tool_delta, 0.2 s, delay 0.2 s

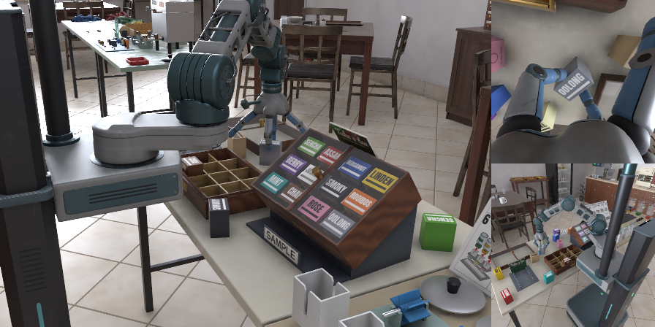R 81 523 1505, 1 100 0, 19 -1 98, 39, tips 0 -28 158, 126 0 136, 0 29 158, -126 0 136. Base. Camera 594, 0 37 93, 100 -1 0

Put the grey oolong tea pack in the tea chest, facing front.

R492465477500500473485t500506498i500500500m500490496r500500500 B500500500
